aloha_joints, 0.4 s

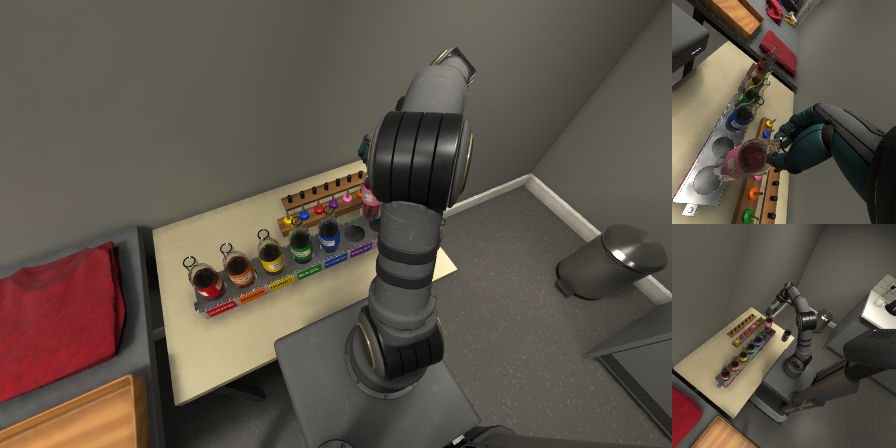R joints 7 17 -39 95 44 91 -124, 392 -156 280, 1 0 -100, 34 94 0, 18, tips 13 23 104, 19 53 105, 3 53 106. Torso joints 532. Base. Camera 4 128 733, 51 -24 -83, -43 -90 0
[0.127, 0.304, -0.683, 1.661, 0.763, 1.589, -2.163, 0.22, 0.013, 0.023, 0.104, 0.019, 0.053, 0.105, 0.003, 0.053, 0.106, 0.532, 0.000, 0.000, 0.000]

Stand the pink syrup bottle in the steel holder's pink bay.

[0.169, 0.384, -0.738, 1.703, 0.787, 1.577, -2.311, 0.04, 0.014, 0.038, 0.099, 0.018, 0.044, 0.102, 0.004, 0.047, 0.104, 0.532, 0.000, 0.000, 0.000]
